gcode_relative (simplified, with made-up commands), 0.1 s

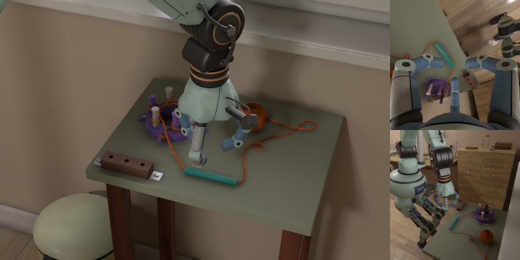R 438 -262 98, 1 0 -100, -50 87 0, 44, tips 0 -30 133, 26 15 132, -26 15 133. Base. Camera -333 -488 777, 75 24 -62, 31 -95 1

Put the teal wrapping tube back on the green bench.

G91 G1 X-1.2 Y0.9 Z1.8
